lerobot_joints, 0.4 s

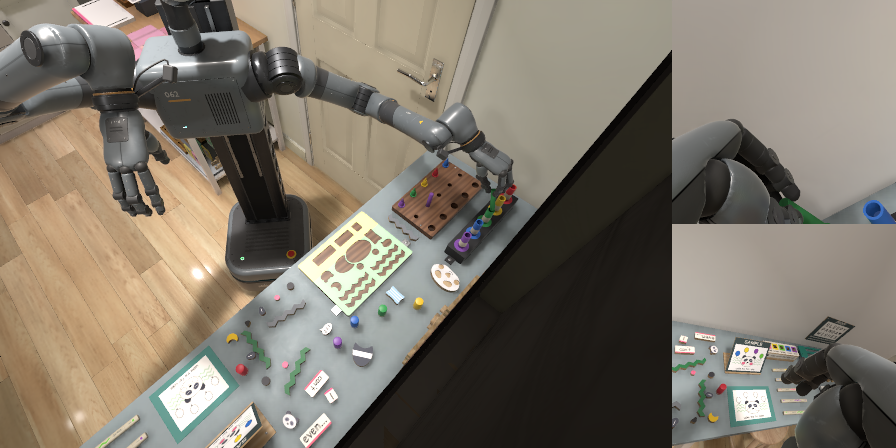R joints 109 52 -58 91 -97 100 -118, 498 2 461, 0 0 -100, 100 0 0, 96, tips 17 -13 122, 29 106 123, 6 107 125, -18 107 121. L joints -21 51 42 99 31 -58 28, 383 768 185, 22 25 -94, -63 -71 -33, 5, tips 17 -36 124, 24 -57 125, 6 -57 125, -13 -41 62. Torso joints 629. Base. Camera 935 311 967, -53 2 -85, 8 100 -3
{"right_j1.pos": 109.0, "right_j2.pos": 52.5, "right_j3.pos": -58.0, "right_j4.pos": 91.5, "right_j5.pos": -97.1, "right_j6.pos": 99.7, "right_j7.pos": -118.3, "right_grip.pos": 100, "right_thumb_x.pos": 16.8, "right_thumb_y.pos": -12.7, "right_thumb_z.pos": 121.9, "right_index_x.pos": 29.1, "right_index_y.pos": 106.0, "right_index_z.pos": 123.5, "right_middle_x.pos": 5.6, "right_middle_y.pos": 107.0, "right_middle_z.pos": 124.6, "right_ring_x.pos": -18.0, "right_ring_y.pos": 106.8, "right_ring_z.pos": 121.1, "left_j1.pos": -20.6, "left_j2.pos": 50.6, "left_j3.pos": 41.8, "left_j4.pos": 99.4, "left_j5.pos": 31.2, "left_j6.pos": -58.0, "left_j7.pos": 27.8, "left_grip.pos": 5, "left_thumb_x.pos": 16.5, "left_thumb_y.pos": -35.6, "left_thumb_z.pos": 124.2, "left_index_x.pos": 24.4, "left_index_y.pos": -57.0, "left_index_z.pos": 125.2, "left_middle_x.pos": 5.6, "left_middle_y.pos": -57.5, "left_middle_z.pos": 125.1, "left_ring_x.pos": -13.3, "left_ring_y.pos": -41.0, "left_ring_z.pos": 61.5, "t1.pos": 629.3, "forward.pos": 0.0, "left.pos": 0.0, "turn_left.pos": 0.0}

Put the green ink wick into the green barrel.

{"right_j1.pos": 109.0, "right_j2.pos": 52.5, "right_j3.pos": -58.0, "right_j4.pos": 91.4, "right_j5.pos": -97.1, "right_j6.pos": 99.7, "right_j7.pos": -118.3, "right_grip.pos": 100, "right_thumb_x.pos": 16.8, "right_thumb_y.pos": -12.7, "right_thumb_z.pos": 121.9, "right_index_x.pos": 29.1, "right_index_y.pos": 105.9, "right_index_z.pos": 123.5, "right_middle_x.pos": 5.6, "right_middle_y.pos": 107.0, "right_middle_z.pos": 124.6, "right_ring_x.pos": -18.0, "right_ring_y.pos": 106.8, "right_ring_z.pos": 121.1, "left_j1.pos": -20.9, "left_j2.pos": 49.9, "left_j3.pos": 41.7, "left_j4.pos": 99.6, "left_j5.pos": 31.2, "left_j6.pos": -58.0, "left_j7.pos": 27.8, "left_grip.pos": 0, "left_thumb_x.pos": 17.6, "left_thumb_y.pos": -42.1, "left_thumb_z.pos": 122.9, "left_index_x.pos": 23.7, "left_index_y.pos": -54.8, "left_index_z.pos": 125.0, "left_middle_x.pos": 5.6, "left_middle_y.pos": -54.4, "left_middle_z.pos": 123.8, "left_ring_x.pos": -13.1, "left_ring_y.pos": -40.5, "left_ring_z.pos": 62.2, "t1.pos": 629.4, "forward.pos": 0.3, "left.pos": 0.0, "turn_left.pos": 0.0}
